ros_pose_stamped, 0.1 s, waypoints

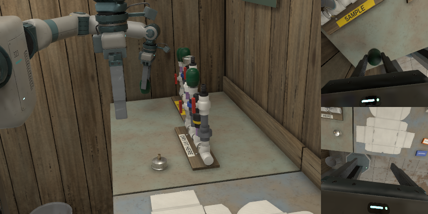R 418 -313 397, 0 0 -100, 0 -100 0, 128. L 519 587 157, -19 6 -98, -28 -96 0, 52. Base. Camera 439 -1114 682, 8 93 -36, 99 -11 -6
right_pose: {position: {x: 0.4176, y: -0.3127, z: 0.3972}, orientation: {x: 1.000, y: 0.000, z: -0.001, w: 0.001}}
right_gripper: {position: 0.1280}
left_pose: {position: {x: 0.5187, y: 0.5865, z: 0.1567}, orientation: {x: -0.985, y: 0.141, z: 0.099, w: 0.015}}
left_gripper: {position: 0.0517}
base: {forward: 0.0000, left: 0.0000, turn_left: 0.000}

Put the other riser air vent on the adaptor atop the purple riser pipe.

right_pose: {position: {x: 0.4176, y: -0.3135, z: 0.3969}, orientation: {x: 1.000, y: 0.000, z: 0.000, w: 0.000}}
left_pose: {position: {x: 0.5617, y: 0.5187, z: 0.1944}, orientation: {x: -0.990, y: 0.098, z: 0.098, w: 0.007}}
left_gripper: {position: 0.0419}
base: {forward: 0.0003, left: -0.0008, turn_left: 0.001}
